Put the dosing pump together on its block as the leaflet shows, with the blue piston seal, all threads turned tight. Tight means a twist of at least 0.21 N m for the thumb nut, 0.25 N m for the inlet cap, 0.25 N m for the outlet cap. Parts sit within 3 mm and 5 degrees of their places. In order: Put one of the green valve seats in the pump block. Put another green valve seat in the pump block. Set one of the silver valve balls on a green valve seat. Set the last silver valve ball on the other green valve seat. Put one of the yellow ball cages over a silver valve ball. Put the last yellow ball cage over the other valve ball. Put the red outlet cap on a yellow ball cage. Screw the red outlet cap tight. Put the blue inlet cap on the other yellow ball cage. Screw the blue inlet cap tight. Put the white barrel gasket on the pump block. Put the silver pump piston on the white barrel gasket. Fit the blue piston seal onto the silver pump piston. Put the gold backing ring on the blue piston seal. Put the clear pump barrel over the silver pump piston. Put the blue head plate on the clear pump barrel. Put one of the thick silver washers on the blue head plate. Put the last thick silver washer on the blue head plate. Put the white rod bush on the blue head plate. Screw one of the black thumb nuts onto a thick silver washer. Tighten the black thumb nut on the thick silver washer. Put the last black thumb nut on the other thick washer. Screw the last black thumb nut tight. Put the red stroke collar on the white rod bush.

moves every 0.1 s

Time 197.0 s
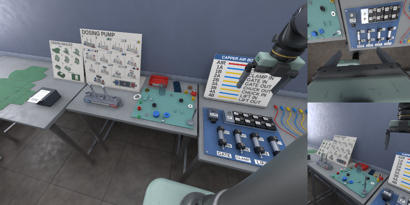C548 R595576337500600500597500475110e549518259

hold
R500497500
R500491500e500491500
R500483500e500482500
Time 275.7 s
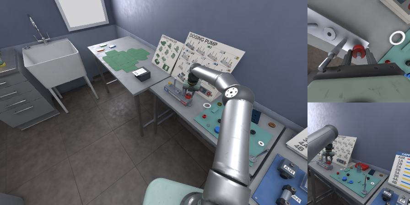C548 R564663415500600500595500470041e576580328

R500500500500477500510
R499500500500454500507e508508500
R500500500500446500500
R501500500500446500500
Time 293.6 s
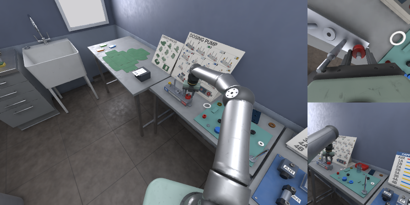C548 R564663415500600500595500470041e576580328

R500500499499477500510
R500500499499453500507e507508499
R500500500500445500500
R500500500500446500500
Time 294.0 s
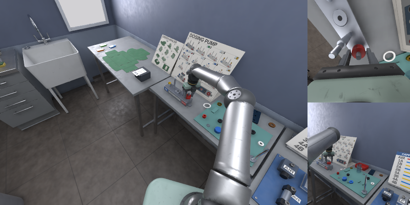C548 R564663415500600500594500535048e579583328

R499500500500446500500e507508499
R500501500500446500500
R501500500500446500500
R500499501500450500500
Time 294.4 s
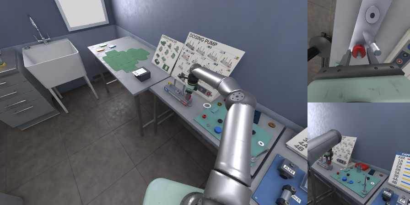C548 R564663415500600500537500593048e581586328

R500500500500469500500
R500501500500494500488e503503499
R500500500501522500500
R500500500500544500500
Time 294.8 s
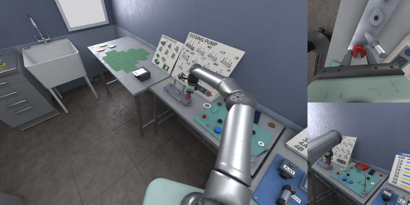C548 R564664415500600500544500590041e582587328

R500500500500553500500
R500500500500554500500e495494500
R500500500500554500500
R500500500500555500500
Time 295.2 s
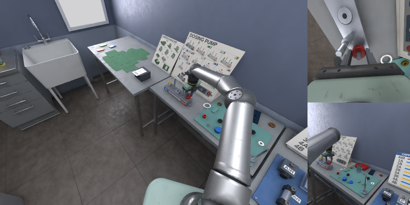C548 R564663415500600500596500528041e579583328

R500500500500554500500e494494501
R500500500500550500500
R500500500500531500500
hold
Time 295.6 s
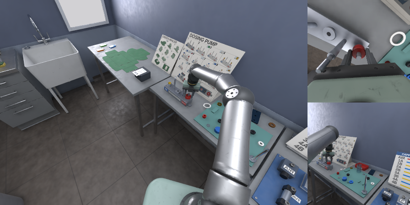C548 R564664415500600500596500471041e577581328

R500500500500502500500
hold
hold
R500500500500478500510
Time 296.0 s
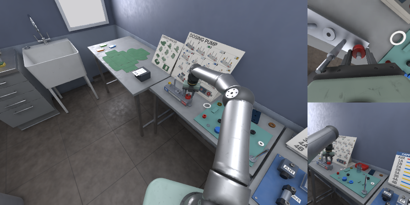C548 R564664415500600500595500469041e576581328

R500500500500456500507
R500500500500450500500e508509500
R500500500500449500500
R500500500500449500500
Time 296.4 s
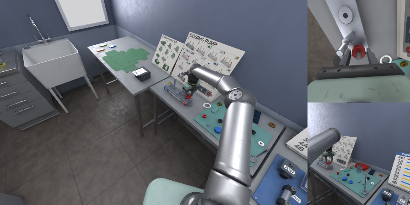C548 R563663415500600500587500549048e579583328

R500500500500450500500
R500501500500450499500e506508500
R500500500500450499500
R500500500500449500500
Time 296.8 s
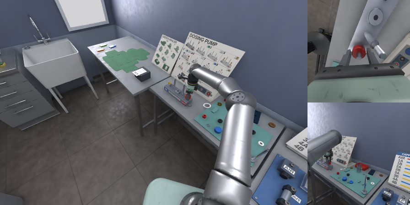C548 R563663415500600500528500596048e582586328

R500500500500453500500
R500500500500472500500
R500500500500494500488
R500500500500520500500e500500500
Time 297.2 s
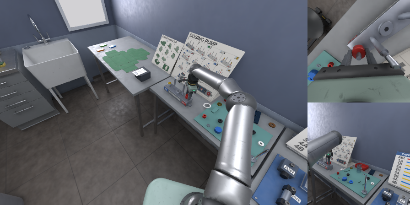C548 R563664415500600500495500600041e582587328

R500500500500541500500
R500500500500550500500
R500500500500551500500e496494500
R500500499500550500500
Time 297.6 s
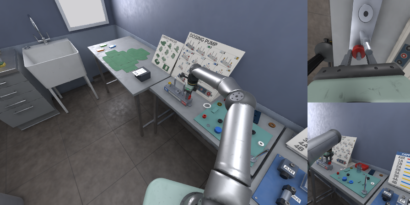C548 R563664415500600500568500574041e581586328

R500500499500550500500
R500500499500551500500
R500500499500551500500e496495500
R500500499500551500500
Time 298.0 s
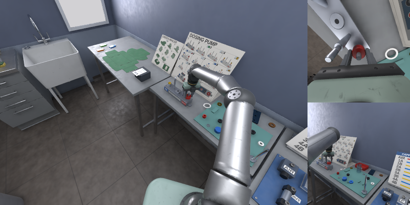C548 R564664415500600500600500505041e579583328

R500500499500547500500
R500500499500529500500
hold
hold
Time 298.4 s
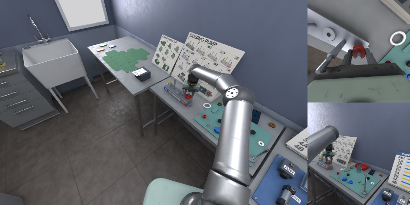C548 R564664415500600501595500470041e577581328

R500500499499500500500
hold
hold
R500500499500479500510
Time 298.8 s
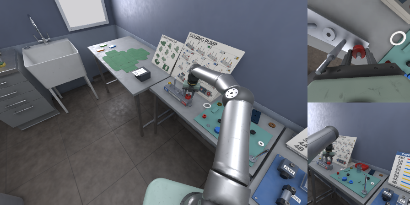C548 R564664415500600500597500474046e577581329

R500500499500457500507
R500500500500450500500e509509499
R500500500500450500500
R500500500500451500500
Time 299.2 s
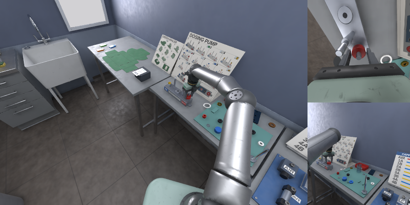C548 R564664415500600500588500548048e580584328

R500500500500451500500
R500500501500451500500
R500500500500450500500e505508501
R499500500500450499500
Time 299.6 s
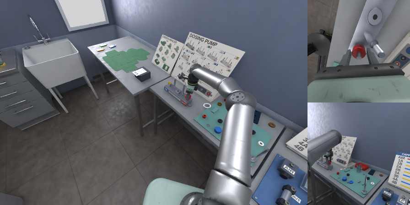C548 R564664415500600500530500595048e582587328

R500500500500454500500
R500500500500472500500
R501500500500495500460
R500500500500522500460e500500500
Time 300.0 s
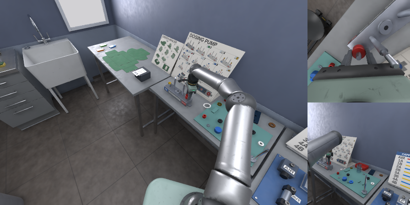C548 R564664415500600500503500600040e582588328

R500500500500544500490
R500500500500553500490
R500500500500555500490e495493500
R500500500500556500490
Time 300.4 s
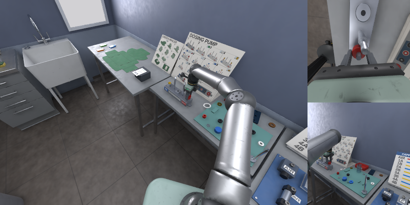C548 R563664415500600500573500568041e581585328

R500500500500556500490
R500499499500556500490e495493500
R500499500500552500500
R500499500500534500500
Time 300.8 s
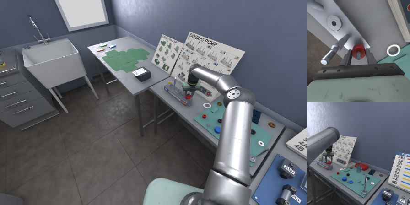C548 R564664415500600500600500499041e578582328

hold
hold
hold
hold
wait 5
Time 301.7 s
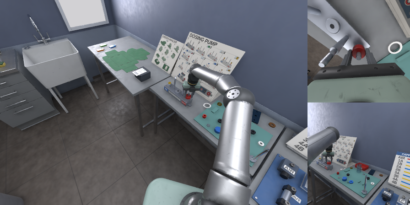C548 R564664415500600500600500495041e578582328

R500499500500502500510
R500499500500502500507
hold
hold
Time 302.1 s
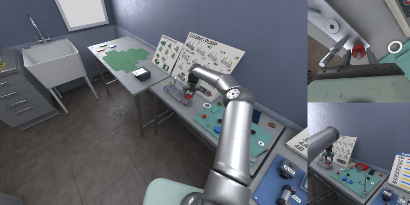C548 R564663415500600500600500494048e578582328

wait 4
R500501500
hold
hold
hold
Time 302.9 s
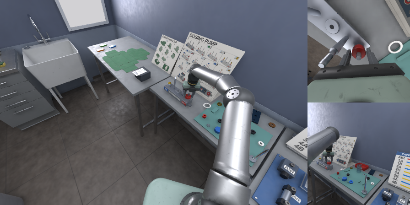C548 R564664415500600500600500494048e578582328

R500494500
R500487498
R500483490
R501482481499500500500
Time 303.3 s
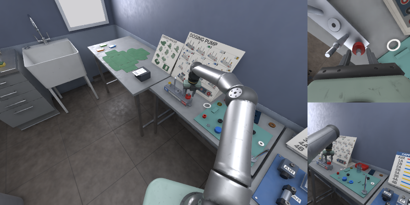C548 R564659413500600500600500493048e578578326

R508483467495498500500e517478482
R515487455489496500500e520482481
R522492449483495500500
R526496449479494500508
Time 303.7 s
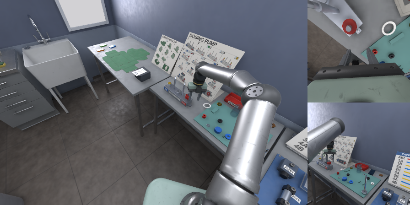C548 R569653395500599485600499498048e586570319

R530500450476494500500
R533503451475494500500
R534506453475493499500e509514502
R535508455475493497500e509517503
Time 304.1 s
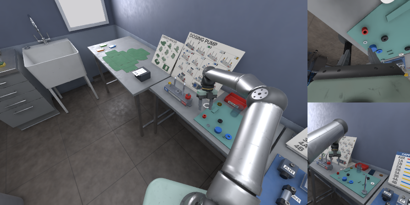C548 R583654373504587451600500508056e590572317

R536511456476493497500
R534515458478493497500e503513505
R531519463482495497500e500511506
R527522469486496497500
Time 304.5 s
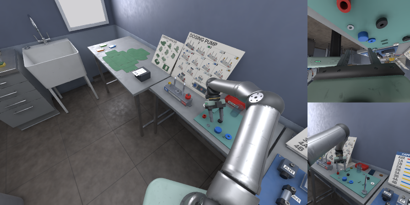C548 R598661355513567427598500518056e592578318

R518523480492497498500
R508521490
R502513497
hold
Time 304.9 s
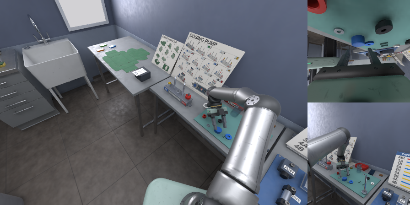C548 R603669349516561423598500520056e594582319

hold
R500500500
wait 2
R500507500
R500513501
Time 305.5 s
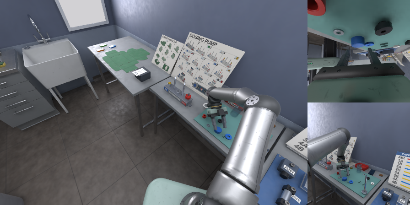C548 R603670349516562423598500520056e594583319

R500513501
R500509500
R500507499
R500505500
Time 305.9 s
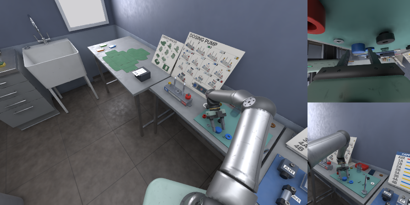C548 R603675349516562423598500520056e594586321

hold
hold
R500500500500500500481
hold
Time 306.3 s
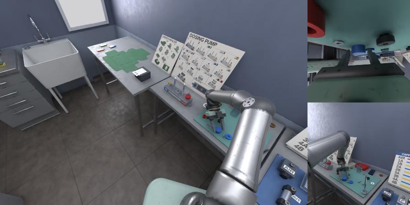C548 R603675349516562423598500520041e594587321

hold
hold
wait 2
R500493500
R499485501
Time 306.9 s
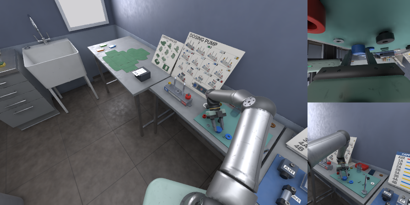C548 R603673349516562423598500520041e594586320

R493476507500499500500e497489498
R486471515500496500500e485485504
R478472525500488500500e469483513
R471476533500481500500e457486519
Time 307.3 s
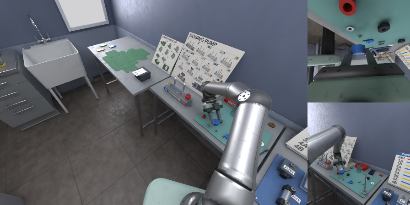C548 R596661358526562426595500533041e587579323

R467482537500476500500e454490519
R467486539500474500500e457496517
R467489539500472500500e462499514
R468491538500472500500
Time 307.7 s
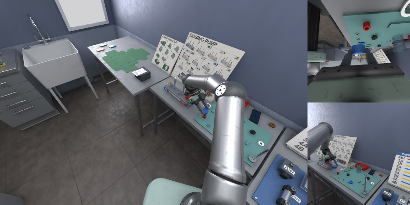C548 R581655375553562442574500568041e568577330

R469492537500472499500
R470494536500472499500
R471495536500472500500
R471495535500472500500
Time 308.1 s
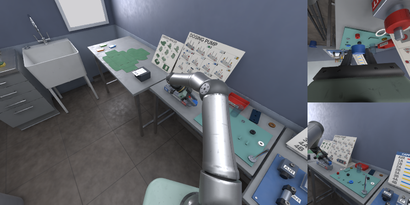C548 R568653391573561469539501592041e554576333

R471496535501472500500e482496501
R471496536501471500500
R471497536500472500500
R470497537500472500500
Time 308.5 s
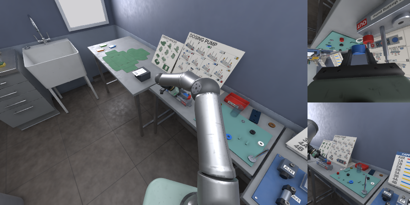C548 R556651405579561499501500600041e546575334

R470498538500472501500
R470498538500472501500
R468498540501471500500e495501500
R467499542501471500500
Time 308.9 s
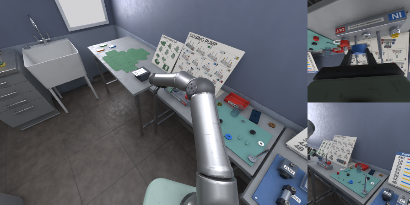C548 R542650423572561532459500591041e541574333

R467500545500473500500
R467501547500474501500
R472502545500479501500
R481503541501485500500
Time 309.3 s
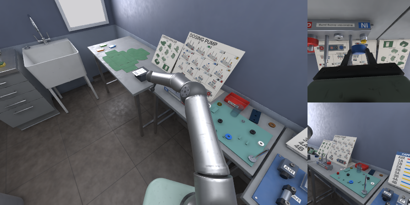C548 R527650445553562558426501567041e536581336

R499506535501492500500
R517509527
R522510519
R516511512
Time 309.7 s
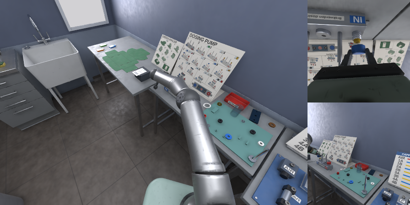C548 R531653455551562560423500564041e534593339

R509507505
R503503501
hold
R500501500
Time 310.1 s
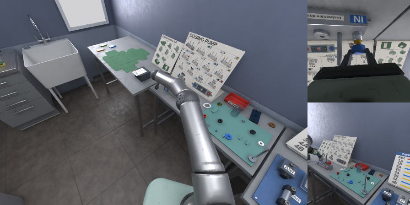C548 R533655457551561561423500564041e535595339

hold
hold
R500502500
R500504500
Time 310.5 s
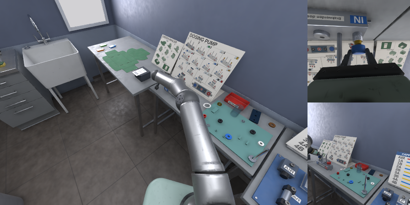C548 R534656457551562560423500564041e534596340

R500505500
R500506500
R500508500
R500508500e504506500
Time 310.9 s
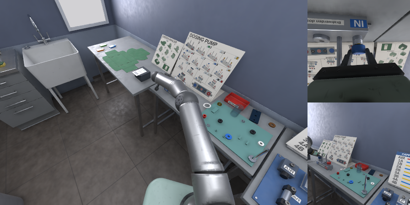C548 R533658457551561560423500564041e534597340

R500506499e503504501
R501504500
R499502500
hold
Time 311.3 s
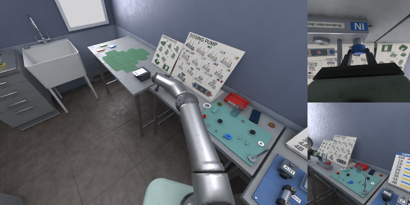C548 R534661457551561560423500564041e535599340

hold
R500500500500499500510
R500500500500499500505
R500500500500500500500
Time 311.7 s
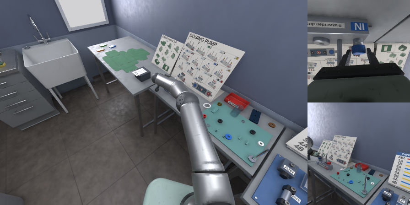C548 R534661457550561561423500564049e535598340

hold
hold
hold
R499500494500498500500
R499500490500497500500
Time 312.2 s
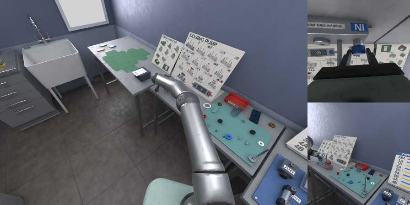C548 R533661455549562561422500563046e536596340

R508499503500498500500
R515500517
R510500518
R498500510500500500500
